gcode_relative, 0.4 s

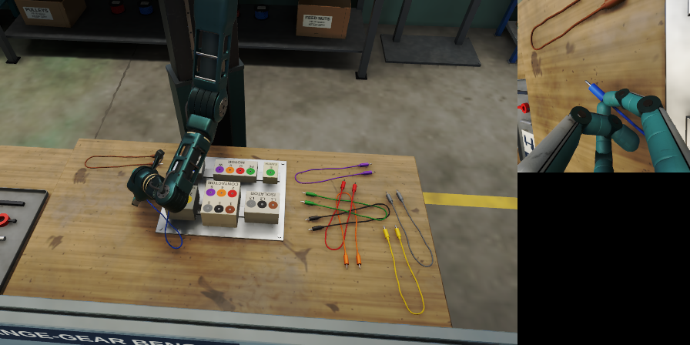R 150 -325 881, -53 -21 -82, 76 30 -58, 14, tips 0 29 105, 7 4 149, -7 4 148. Base. Camera 969 -312 1866, -58 27 -77, 42 91 0

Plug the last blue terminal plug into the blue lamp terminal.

G91 G1 X0.1 Y-0.2 Z25.2 A-0.1 B-0.2 C0.5 S0.5
